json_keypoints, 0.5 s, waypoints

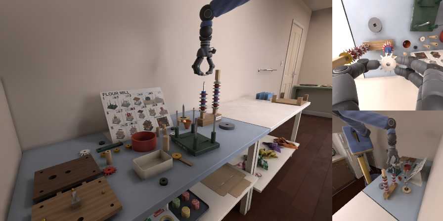R 153 -949 349, 0 0 -100, 96 29 0, 36, tips 0 -30 159, 15 28 160, -15 28 160. Base. Camera 608 9 376, -19 -95 -25, -98 20 -1
{"arm": {"points": [153.9, -949.2, 469.3, 126.8, -957.6, 349.4, 180.1, -941.3, 349.2], "thumb": [0.0, -30.5, 158.8], "index": [15.2, 27.7, 159.7], "middle": [-15.2, 28.0, 159.8]}, "base": [0.0, 0.0, 0.000]}

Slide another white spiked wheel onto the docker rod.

{"arm": {"points": [150.5, -939.5, 420.0, 131.2, -947.5, 300.1, 170.3, -935.5, 300.0], "thumb": [0.0, -27.2, 156.9], "index": [15.2, 25.1, 158.8], "middle": [-15.2, 26.4, 158.5]}}
